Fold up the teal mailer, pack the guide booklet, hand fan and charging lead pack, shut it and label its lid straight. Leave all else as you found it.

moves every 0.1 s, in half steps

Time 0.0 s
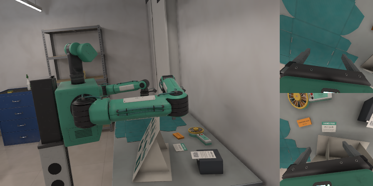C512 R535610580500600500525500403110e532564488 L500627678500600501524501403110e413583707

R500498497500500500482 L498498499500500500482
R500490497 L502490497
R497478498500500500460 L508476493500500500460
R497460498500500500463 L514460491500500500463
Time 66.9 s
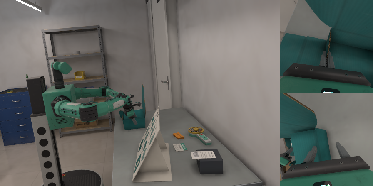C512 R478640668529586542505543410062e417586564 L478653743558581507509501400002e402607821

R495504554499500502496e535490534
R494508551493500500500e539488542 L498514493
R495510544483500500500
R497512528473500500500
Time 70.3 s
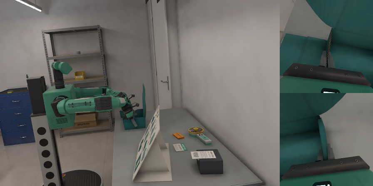C512 R478655674537593501506498400008e434580587 L478652743556583505508501400002e402607821

hold
hold
hold
R497502500497498500506
R499508502
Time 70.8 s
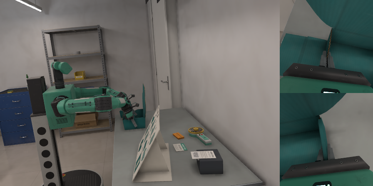C512 R478655674537593501505499400008e434581586 L478652743556583505507501400002e402607821

R497512500
R497518500
R497524500
R498530499
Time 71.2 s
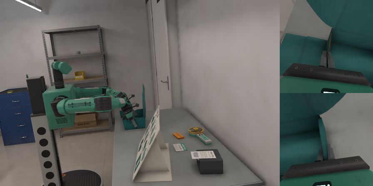C512 R478655674538593501506499400009e434581587 L478652743556583505508501400002e402607821

R498532499499500502506
R498536499
R498538499497498500500
R498540499
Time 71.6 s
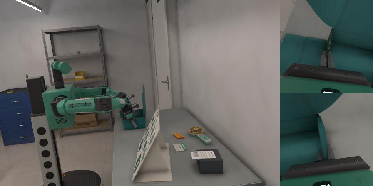C512 R478657674537593501505499400009e435582587 L478652743556583505508501400002e402607820

R500542500
R500542500
R501542498
hold
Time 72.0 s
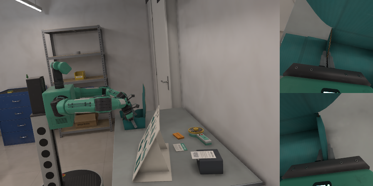C512 R477657674536593501505499400009e435582587 L478652743556583505508501400002e402607820

hold
R501542498498498496507
hold
R500544497
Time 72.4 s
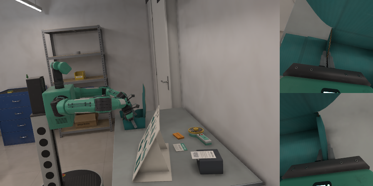C512 R477657674535594501505499400009e435583587 L478652743555583505508501400002e402607820

hold
R502544497
R502544497
hold
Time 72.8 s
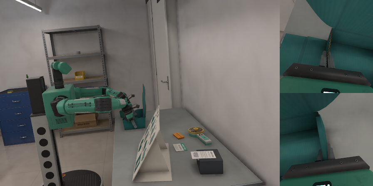C512 R477657674535594501505499400009e435583587 L478652743555583505508501400002e402607820

R502544497
hold
R502544497
R502546497
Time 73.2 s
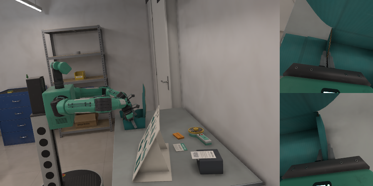C512 R477658674535594501505499400009e435583587 L478652743555583505508501400002e402607820

hold
hold
hold
L501500498498500499520
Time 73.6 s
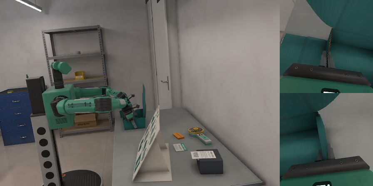C512 R477658674535594501505499400009e435583587 L478652743555583505508501400002e402607820

hold
hold
hold
L498492499499500502500
